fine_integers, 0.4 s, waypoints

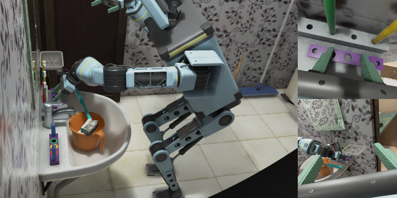R 412 -411 328, 75 66 -7, 66 -75 -2, 110. L 667 -23 24, 67 3 -74, 4 -100 0, 57. Base. Camera 608 1328 1027, -24 -77 -59, -97 21 12
41239,-41051,32802,-18717,-6870,-17331,11000,66675,-2297,2389,-29160,-602,-11256,5716,0,0,0

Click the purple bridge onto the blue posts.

41281,-41060,32767,-18717,-6867,-17325,11000,66603,-2330,2034,-29202,-578,-11152,4310,-5,11,0
